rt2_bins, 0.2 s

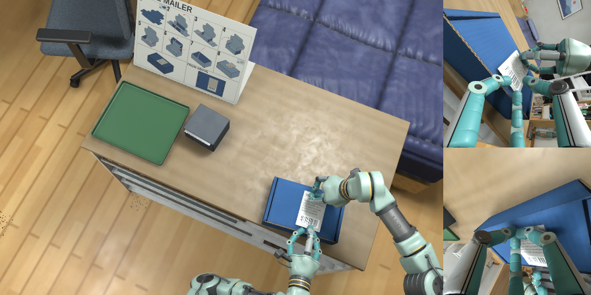R 599 -120 825, 5 41 -91, -91 -36 -21, 0, tips 0 -9 145, 4 3 143, -9 2 146. L 474 -110 839, 94 -10 -32, 32 -4 95, 22, tips 0 19 147, 16 -9 146, -16 -10 146. Base. Camera 267 112 2052, 33 7 -94, 19 -98 0

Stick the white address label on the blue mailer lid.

0 128 128 128 128 128 128 255 128 128 128 128 128 128 128 128 128 118 129 128 128 128 128 215 128 128 128 128 128 128 128 128 128 128 128 128
